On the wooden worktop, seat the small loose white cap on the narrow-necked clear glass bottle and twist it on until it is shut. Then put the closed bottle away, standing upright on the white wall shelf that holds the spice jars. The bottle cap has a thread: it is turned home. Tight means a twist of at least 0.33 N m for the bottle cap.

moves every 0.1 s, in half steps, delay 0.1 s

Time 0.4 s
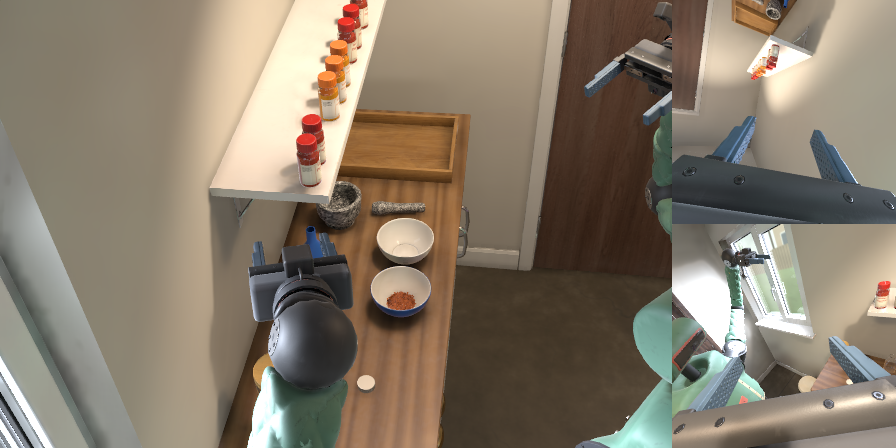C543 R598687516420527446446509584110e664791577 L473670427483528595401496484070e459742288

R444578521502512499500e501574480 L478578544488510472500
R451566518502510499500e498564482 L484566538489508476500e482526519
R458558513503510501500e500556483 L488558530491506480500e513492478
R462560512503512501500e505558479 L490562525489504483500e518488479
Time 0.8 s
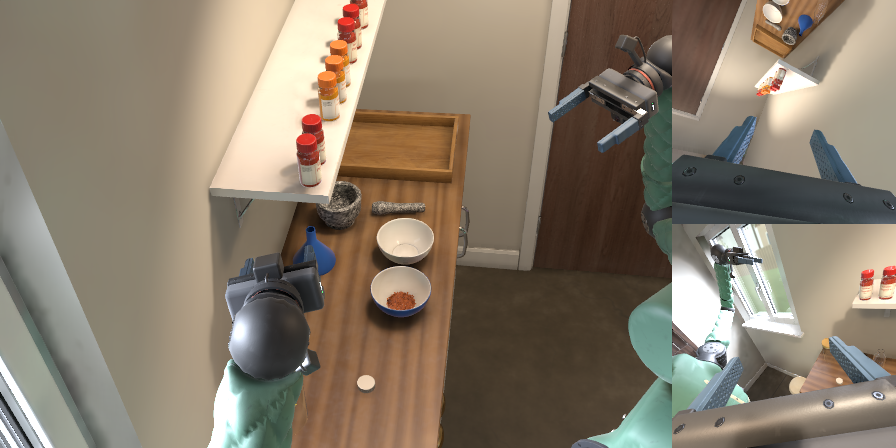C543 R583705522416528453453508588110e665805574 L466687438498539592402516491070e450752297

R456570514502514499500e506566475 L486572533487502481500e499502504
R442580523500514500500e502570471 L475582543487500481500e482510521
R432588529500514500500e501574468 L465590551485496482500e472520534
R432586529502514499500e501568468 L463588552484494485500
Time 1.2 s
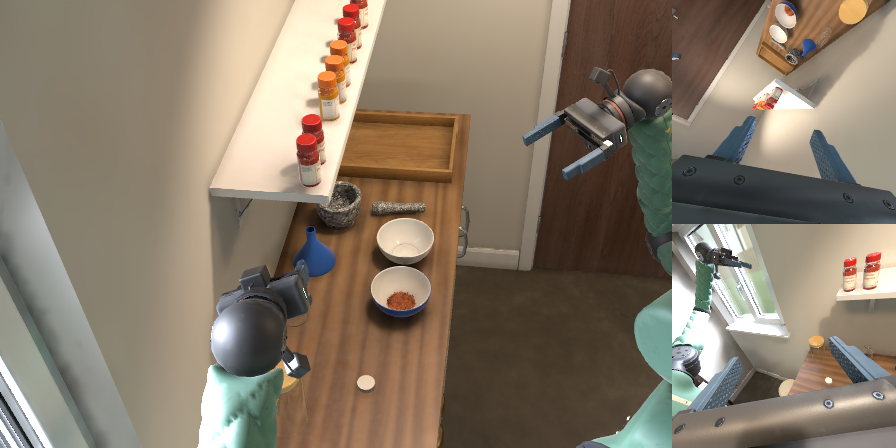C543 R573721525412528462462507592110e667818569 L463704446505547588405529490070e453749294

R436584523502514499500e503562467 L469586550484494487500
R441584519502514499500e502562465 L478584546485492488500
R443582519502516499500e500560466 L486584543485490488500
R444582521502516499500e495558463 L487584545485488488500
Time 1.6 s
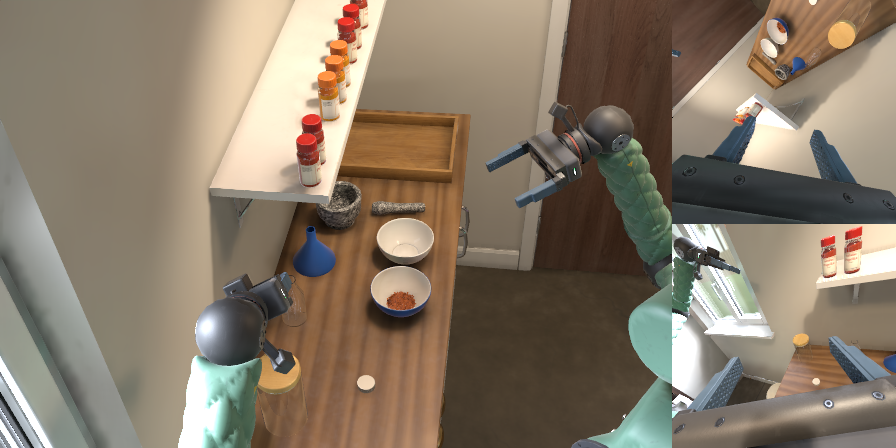C543 R559738530409529470471507595110e667832562 L455721456506555583408536482070e447755302

R442582523502514499500 L485584548485486488500
R437584525502514499500 L487586552485486488500
R437586525502514499500 L491588552485484488500
R440582522500514500500 L495586551488482490500
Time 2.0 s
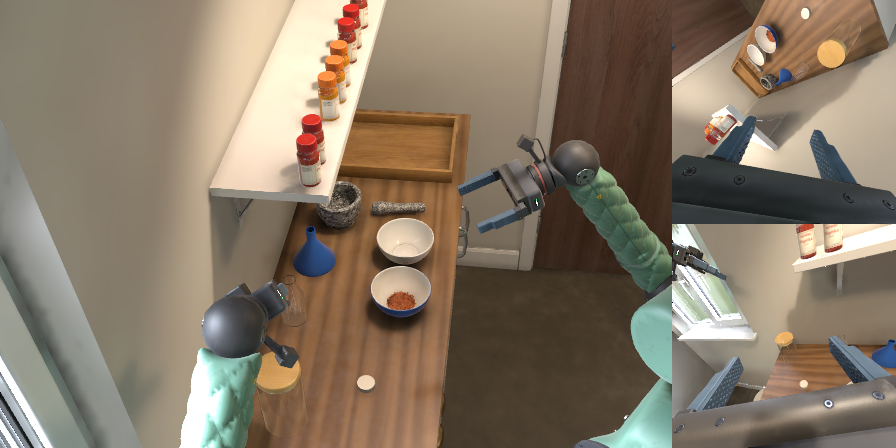C543 R545757535407530481481505598110e667844554 L452741467504564577414542470070e439767315

R442582521500514500500 L501584549488482490500
R440582522503516501500e478552457 L504584547485480488500
R440582522503516501500e473550456 L509586548485478488500
R440582522502514499500e473546456 L511586549488478490500e482552573
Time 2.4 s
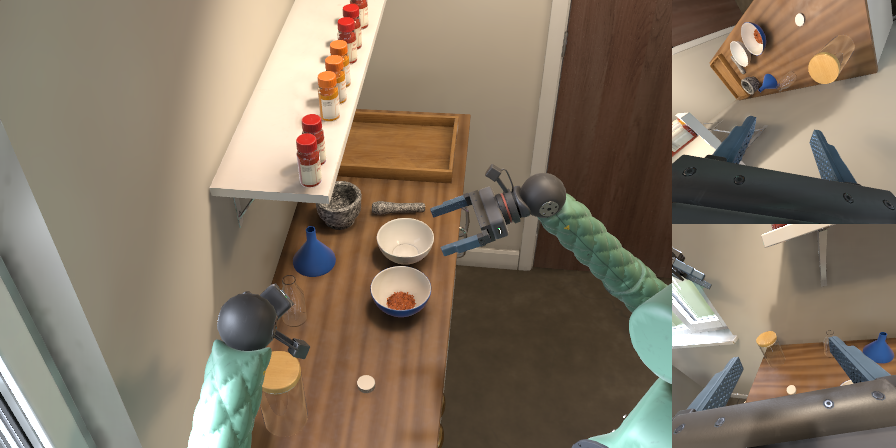C543 R529778541405530492493504600110e665855545 L451763479499572569425545451070e434778329

R439584524502514499500 L518586549487476488500e486550571
R438582523502514499500 L523584547487474488500
R440584522502514499500 L528584547487472488500
R441584524500516500500 L534584545490470489500
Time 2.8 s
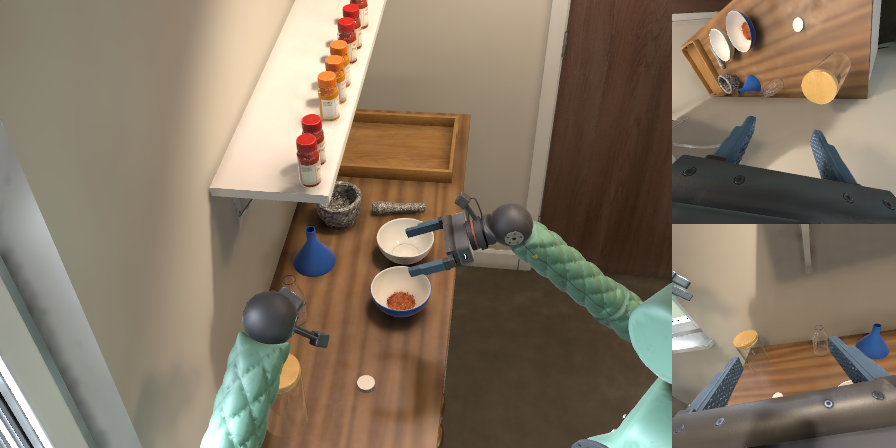C543 R514797546405531502503503600110e660864536 L454782490494579561440546434070e431788343

R441582524500516500500 L537582542490470489500
R440582522502514499500 L542580540491470486500
R440582522502514499500 L546578539491468488500
R440582522502514499500 L552578537491468488500
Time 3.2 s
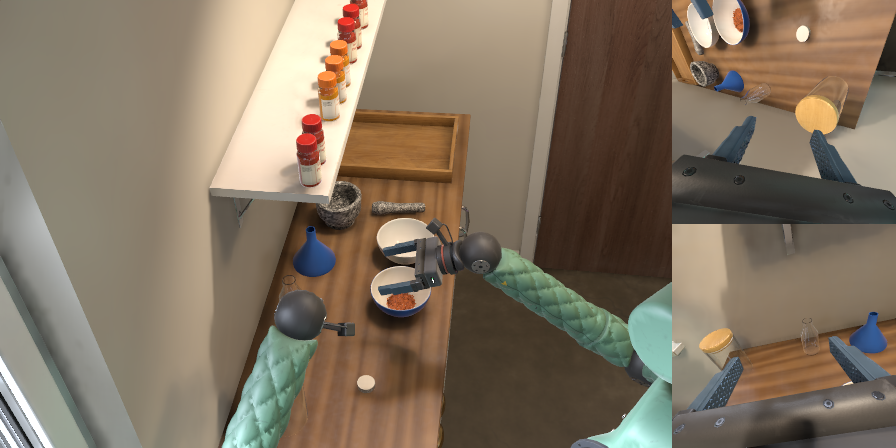C543 R501816552406531513514502599110e654872526 L462801500489584553462545419070e430800359

R441584524502516499500 L557578533493468488500
R441582524503516501500 L558576530496466489500
R437584521501514502500 L561576527496466489500
R438582523500514500500 L565574525498466488500e526562561
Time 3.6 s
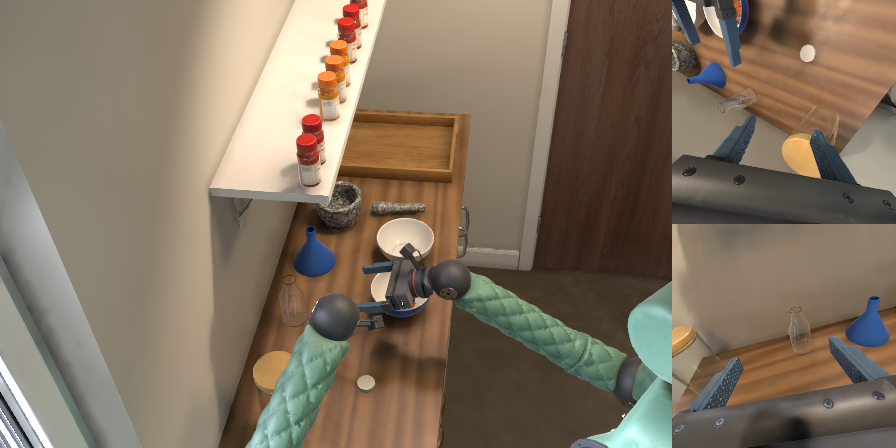C543 R488833556408531522524501597110e645878515 L472816506485587546484544412070e434813373

R441580524502516499500 L566574523500466489500e530560553
R446574522502514499500 L562566518499470492500
R457560518500510500500 L549552512499476492500
R471540513500508500500e445512450 L538538510500482494500
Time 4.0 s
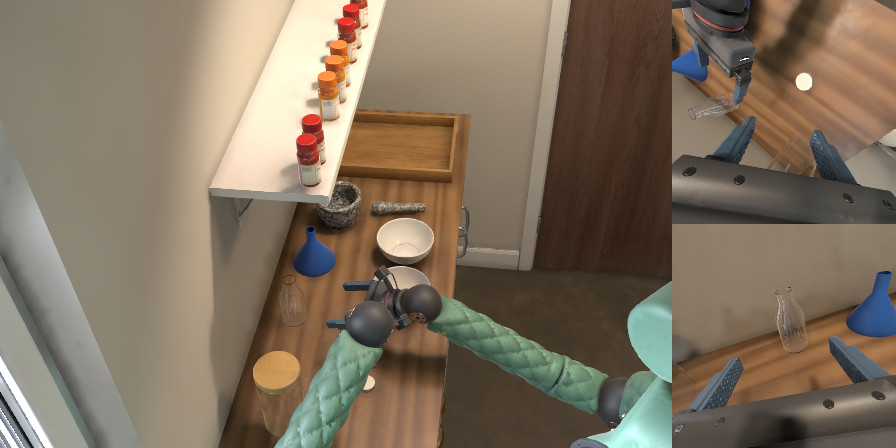C543 R473852562411531532534500594110e634882505 L486834511481590540512543411070e440826385

R477528508500506500500e425522406 L530526506501488496500
R487516505500504500500e431518410 L520514501501492497500
L508504499
hold
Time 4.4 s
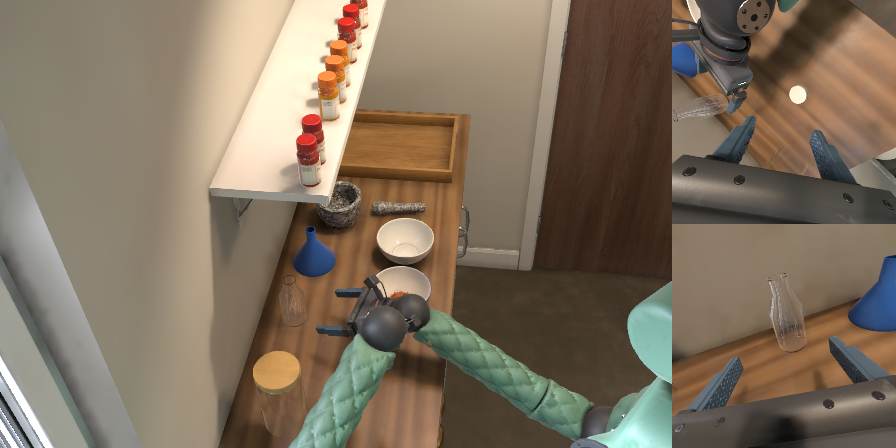C543 R469858563412531535537500593110e622886489 L491840513481590539521543412070e444832388

hold
hold
hold
hold
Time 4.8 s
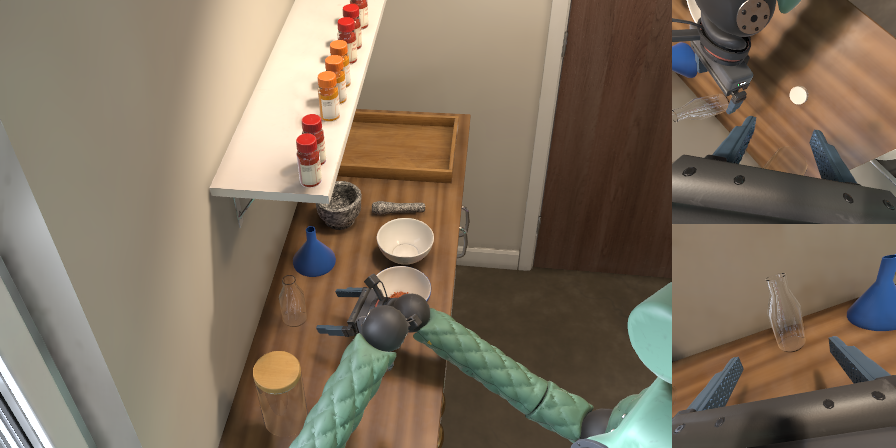C543 R469859564412531536537500593110e622886488 L491840513480590539521543412070e444833389

R503494497 L503494497
R505494496e489498493
Re489498493
hold
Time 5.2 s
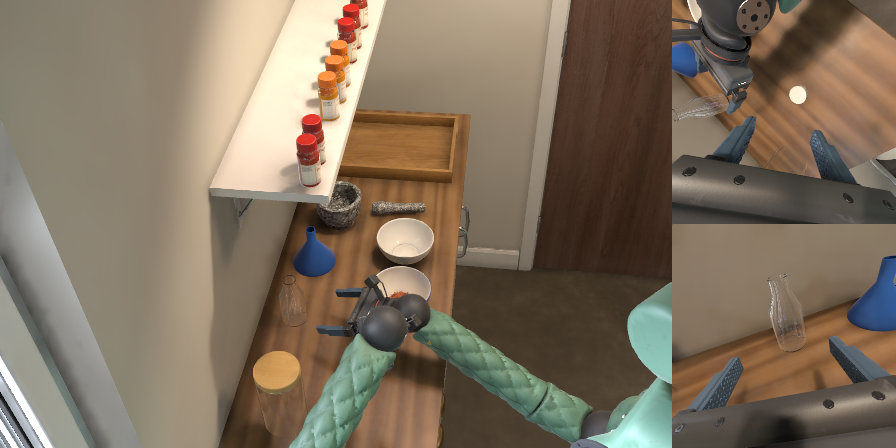C543 R469858563412531536537500593110e621887487 L491839513481590539521543412070e444832389

hold
R491498510 L504512505493500498500
R477500519 L503532509485498493500
R463502528501500502500 L502552516479496489500
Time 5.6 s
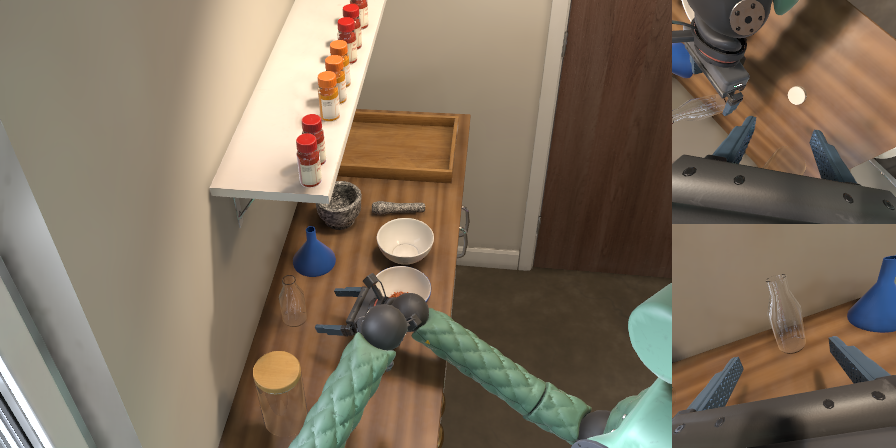C543 R468858565412531536537500593110e620886487 L491842513482591536522539411070e444833390

R453508534 L501568521473496484500
R447510534502498499500 L502572523469496484500
R446514528 L501570521469498486500e508498546
R443514525 L503576520471498485500e499484545
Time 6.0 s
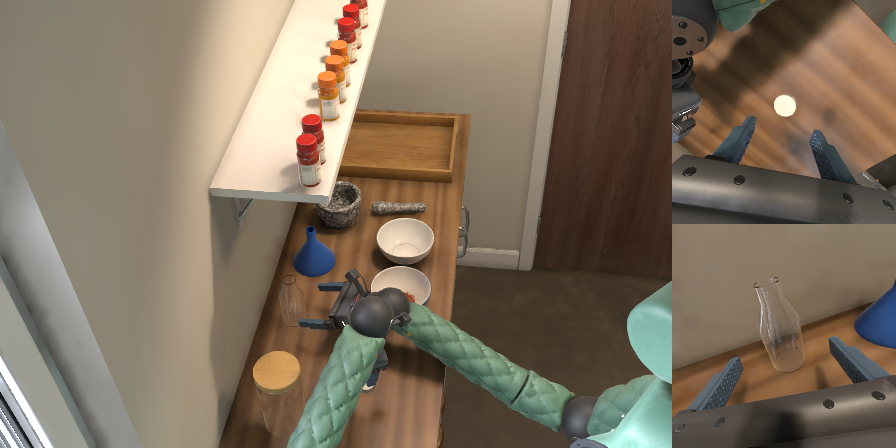C543 R458861571412531535537500593110e612881493 L491855517490598518527520406070e448837397

R444514521 L502578516476496485500e507498538
R458510513 L503562509485498493500
R475506507 L503544503495500498500
R485500505 L504528499
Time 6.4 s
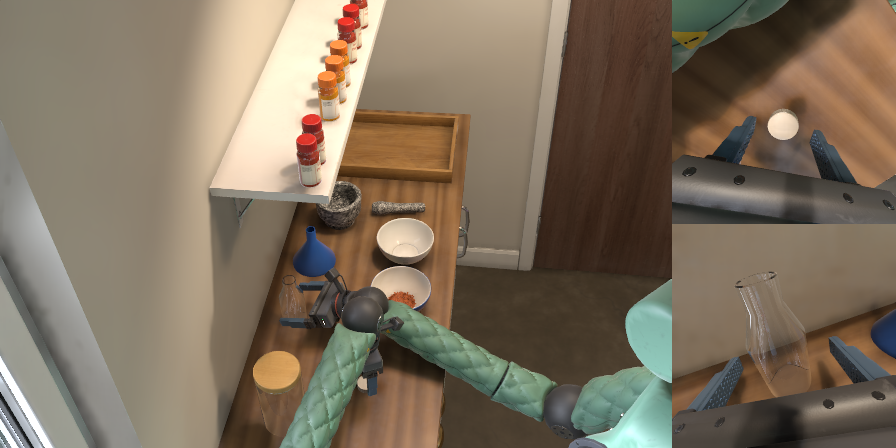C543 R446865576412531535537499593110e603875497 L491871521500600500530500405070e449837404

R491500503 L504518499
R496500501 L503508501
hold
R503496501
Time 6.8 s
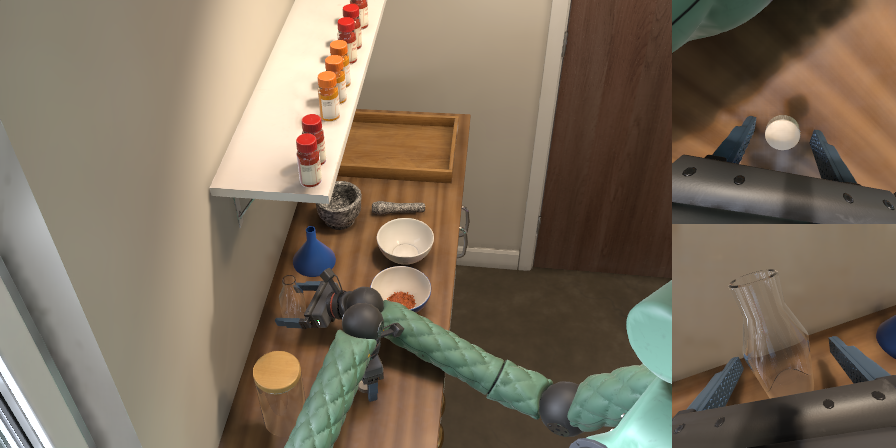C543 R443866577412531535537499593110e601874498 L491877521500600500530500405070e450838403

hold
hold
hold
R504496499501500502460 L504496499498500501460
R502496499501500502460 L504496499498500501460
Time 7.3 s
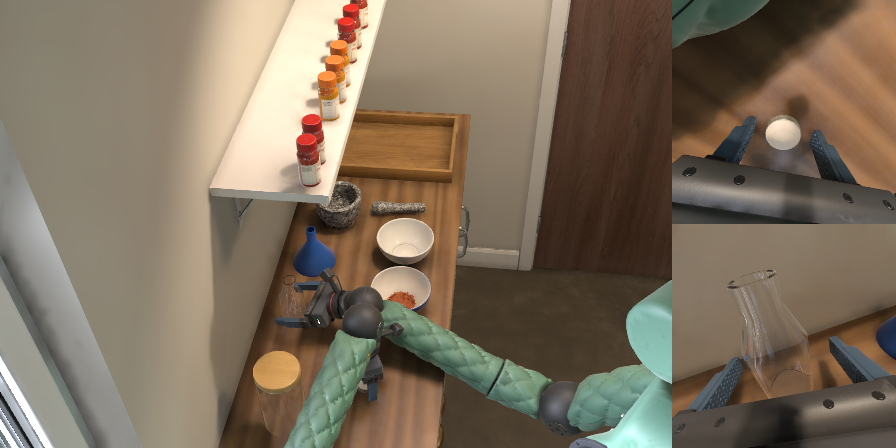C543 R443866577412531535537499593110e601874498 L491877521500600500530500405070e450838403

R502496499500500500460 L502496499500500500460
R501496497500500500460 L502498499500500500460
R504496499500500500460 L502498499500500500490
R504496499500500500460 L504498499500500500490
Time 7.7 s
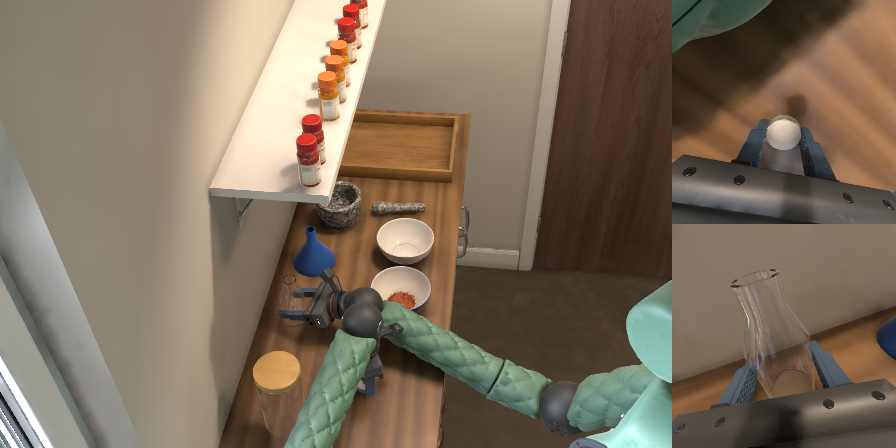C543 R443866577411530535537499593061e601874498 L491876521500600499530500405040e450838404

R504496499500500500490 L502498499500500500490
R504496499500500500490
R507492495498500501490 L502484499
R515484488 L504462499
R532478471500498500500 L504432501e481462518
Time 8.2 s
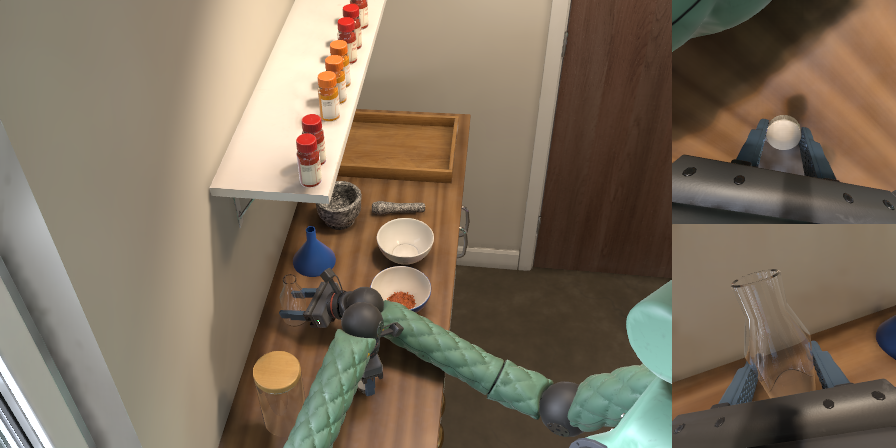C543 R443866577411531535537500593061e601874497 L491876521500600499530499405040e450838404

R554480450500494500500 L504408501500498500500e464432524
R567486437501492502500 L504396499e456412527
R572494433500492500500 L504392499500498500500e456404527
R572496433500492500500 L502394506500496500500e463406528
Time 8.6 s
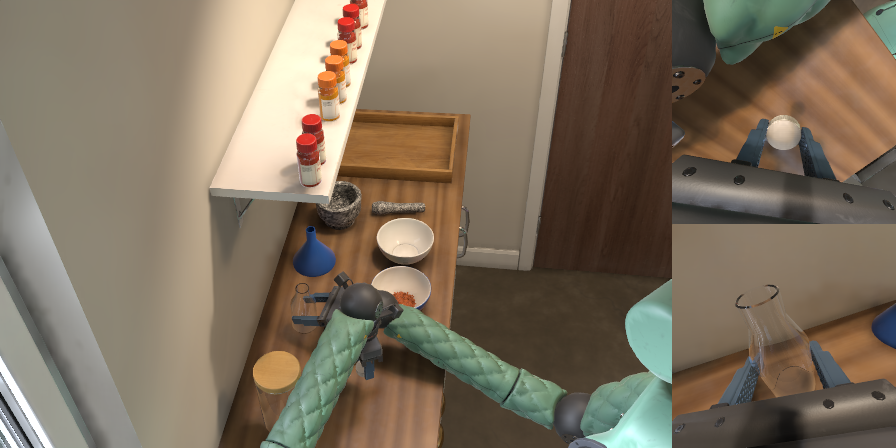C543 R451862569411531533534500594062e611880493 L491861521500600500531500405040e443825407

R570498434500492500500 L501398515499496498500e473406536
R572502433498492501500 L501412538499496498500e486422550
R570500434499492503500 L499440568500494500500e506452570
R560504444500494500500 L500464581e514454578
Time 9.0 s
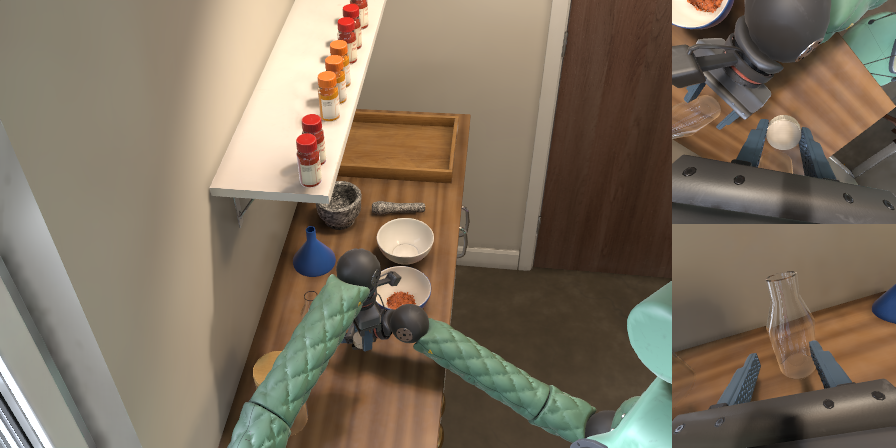C543 R467862555409531528529500596063e626888486 L490839524500600500533500406040e437805414

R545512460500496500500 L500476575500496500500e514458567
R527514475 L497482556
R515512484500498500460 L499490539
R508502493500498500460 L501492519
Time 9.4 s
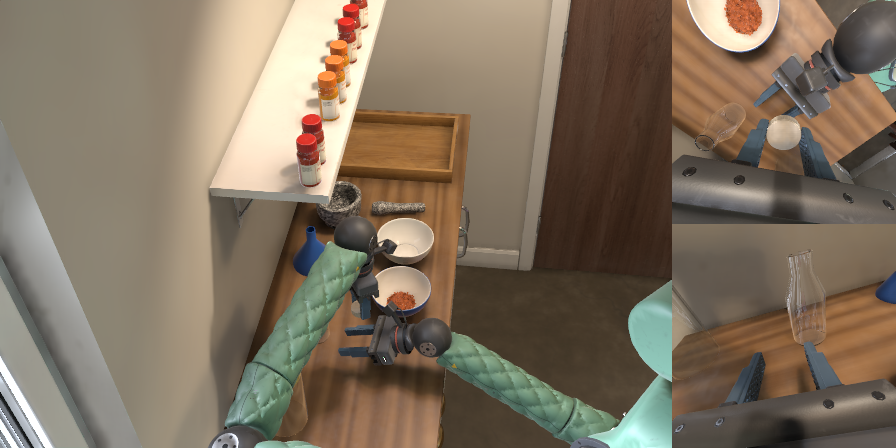C543 R478865544408531524526500597051e637892481 L490832541500600499537499407040e439797428

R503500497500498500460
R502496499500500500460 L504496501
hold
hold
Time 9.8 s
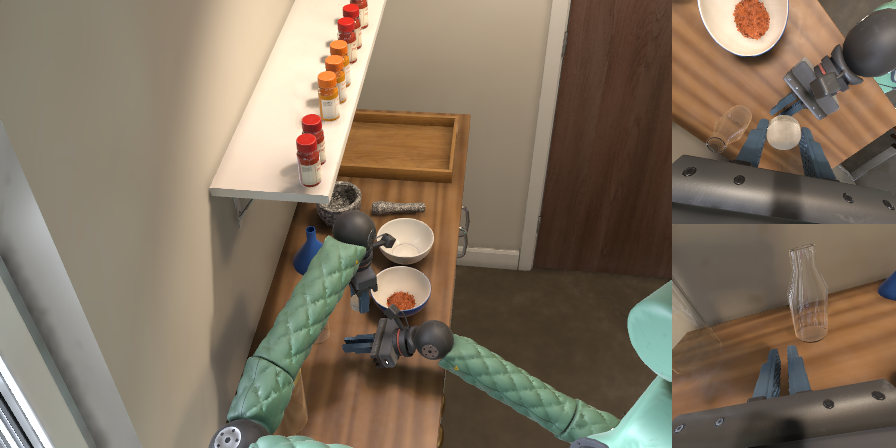C543 R479866543408531524525500597011e638892481 L489831544500600500536500407040e440796430

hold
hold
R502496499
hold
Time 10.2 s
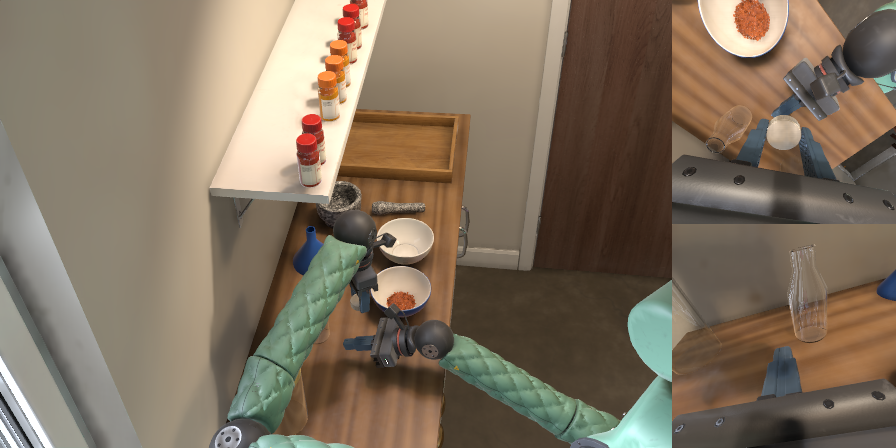C543 R479865543408531524525500597000e638892481 L490831544500600500536500407040e440796430

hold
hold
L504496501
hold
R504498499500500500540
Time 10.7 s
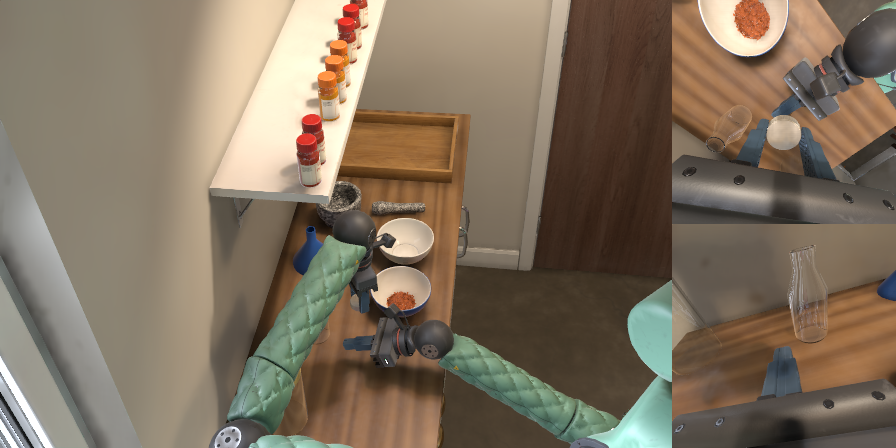C543 R479865543408531524525500597000e638892481 L489831544500600500536500407040e440796430

R499496504500502500540 L503496497
R495496510500502500540 L500494494
R490496519500502500540 L498492488
R485496524500504500540 L496490484
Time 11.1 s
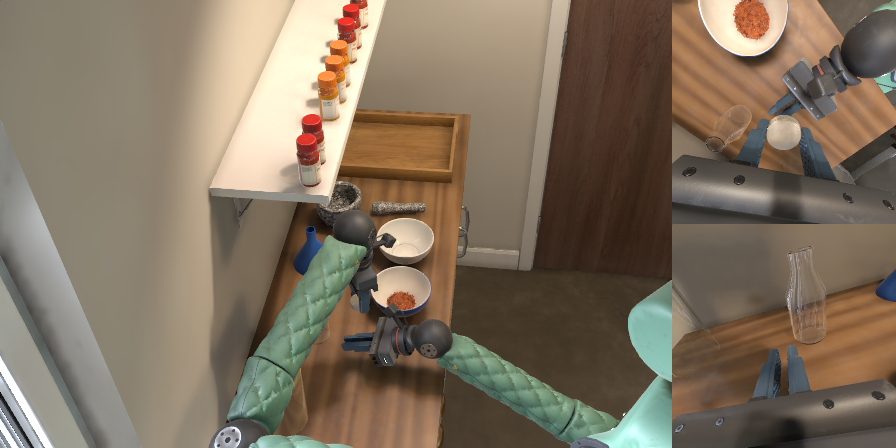C543 R478865544408531524526500597021e637892481 L489831543500600500536500407040e440796429

R484494527501506502540 L497490486
R483496530501506502540 L498490488
R483496530500506500530 L498492490
R483496530500506500500 L500494494
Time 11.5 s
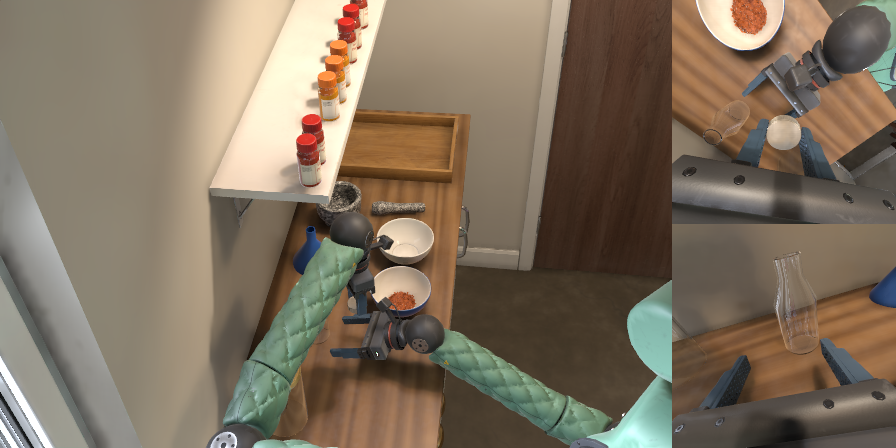C543 R474865550409531528529500596100e632891482 L488829540500600500536500407040e438795427

R471498532500506500500
R454498536500504500500 L504496499
R443498536500504500500
R445498531
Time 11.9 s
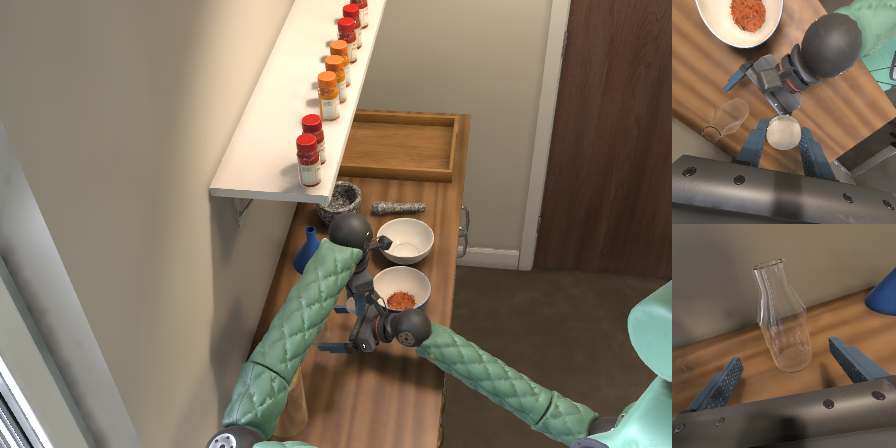C543 R468865556410531531533500595110e623888484 L487829540500600500536500407040e438795426

R459498517 L504496499
R474496511
R489496504
hold
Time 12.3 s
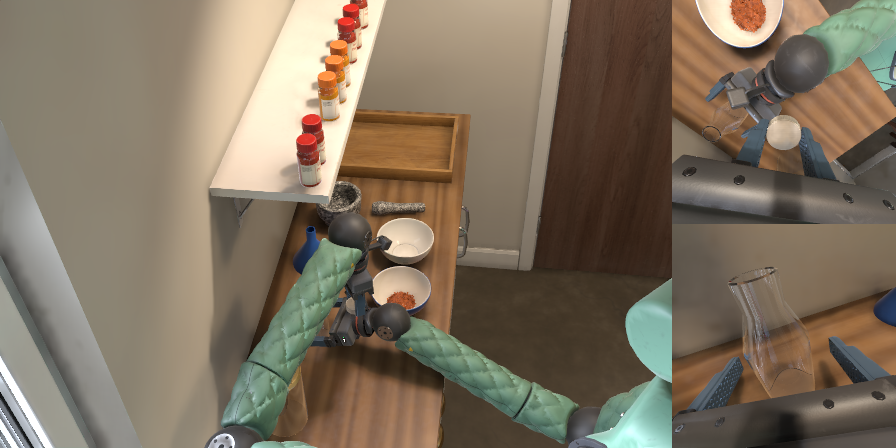C543 R457866562410531532534500594110e614884488 L487829540500600500536500407040e438795426

hold
hold
hold
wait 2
R504496501 L504498501
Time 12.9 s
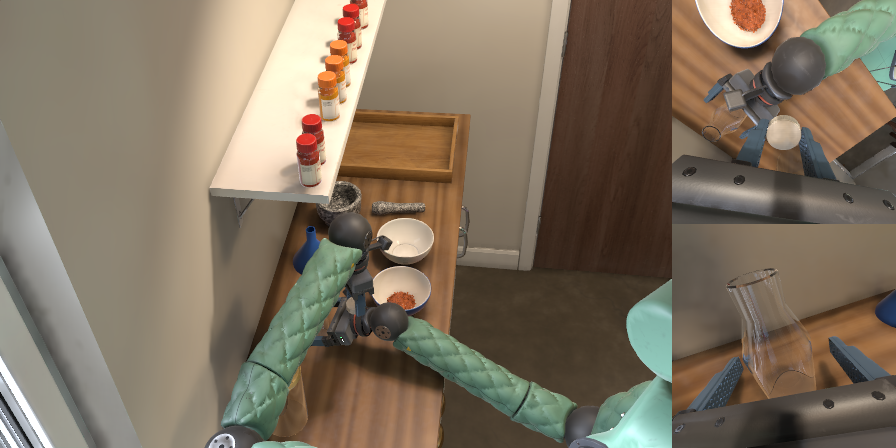C543 R456866563411531532534500594110e613883488 L487829540500600500536500407040e438795426

hold
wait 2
R502498499500500500460
R502498499500500500460
R502496499500500500460
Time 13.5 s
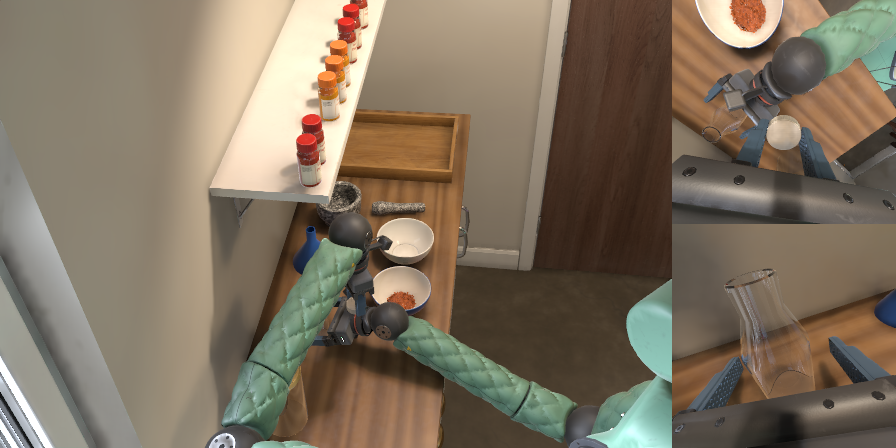C543 R456866563411531532534500594110e614883488 L487829540500600500536500407040e438795426

R504496499500500500460
R504496499500500500460
R504496499501500502460
R502496499501500502490
